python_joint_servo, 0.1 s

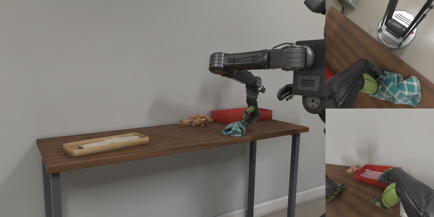R joints 58 81 -83 127 53 -9 73, 409 -169 158, 5 75 -66, 98 8 17, 44, tips 15 17 124, 21 76 125, 4 77 126, -13 78 122, -27 79 110. L joints 87 35 -111 116 75 -76 -21, 360 172 46, 17 65 -74, 18 72 67, 0, tips 16 -45 120, 20 -59 124, 4 -60 124, -12 -60 122, -27 -62 110. Torso joints 405. Base. Camera -851 1285 376, 88 -45 -16, -46 -89 0
right.servo_j([1.010, 1.415, -1.452, 2.219, 0.928, -0.156, 1.268])
right.gripper.move(0.044)
right.move_thumb(0.015, 0.017, 0.124)
right.move_index(0.021, 0.076, 0.125)
right.move_middle(0.004, 0.077, 0.126)
right.move_ring(-0.013, 0.078, 0.122)
right.move_little(-0.027, 0.079, 0.110)
left.servo_j([1.515, 0.619, -1.936, 2.027, 1.308, -1.322, -0.359])
left.gripper.move(0.000)
left.move_thumb(0.016, -0.045, 0.120)
left.move_index(0.020, -0.059, 0.124)
left.move_middle(0.004, -0.060, 0.124)
left.move_ring(-0.012, -0.060, 0.122)
left.move_little(-0.027, -0.062, 0.110)
torso.move(0.405)
base.move(0.000, 0.000, 0.000)

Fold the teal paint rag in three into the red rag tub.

right.gripper.move(0.045)
right.move_index(0.021, 0.077, 0.125)
right.move_little(-0.027, 0.080, 0.110)
left.servo_j([1.517, 0.619, -1.935, 2.028, 1.310, -1.323, -0.359])
left.move_thumb(0.016, -0.042, 0.122)
left.move_index(0.020, -0.058, 0.124)
left.move_middle(0.004, -0.060, 0.125)
left.move_ring(-0.012, -0.059, 0.122)
left.move_little(-0.027, -0.060, 0.110)
